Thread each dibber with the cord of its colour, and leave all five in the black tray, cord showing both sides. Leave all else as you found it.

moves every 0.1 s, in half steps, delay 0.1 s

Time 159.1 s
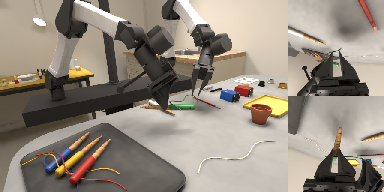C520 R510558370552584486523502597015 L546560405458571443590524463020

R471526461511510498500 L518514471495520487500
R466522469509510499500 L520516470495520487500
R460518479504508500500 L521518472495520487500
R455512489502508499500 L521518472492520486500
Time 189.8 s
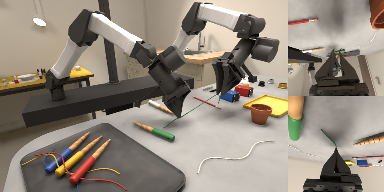C520 R524572381558581494518494598000 L564553391434568469541498409020

L479448512501488497500
L481450511501488497500
L488454511499488498500
R464518498500504516500 L495458512499490498500
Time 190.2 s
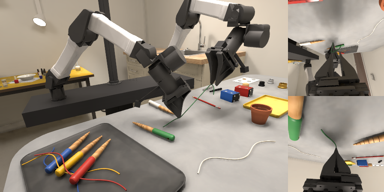C520 R524572381558581495518494598000 L558543392435567464547498412020

L502460511499492498500
L503460510497492499500
L502460511497492499500
L503460512498492501500
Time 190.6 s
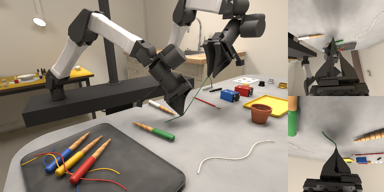C520 R527570381562579495516493598000 L556536393436565460551498414020

L504460514498492501500
L505462513499492503500
R437540495 L504466511
L497478506499496503500
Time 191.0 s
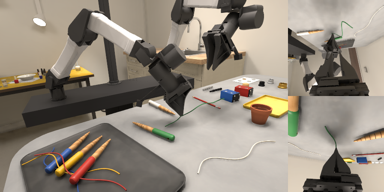C520 R524571381559581494518494598000 L556529395436563456555497417020

L498486504
hold
L498496501
hold
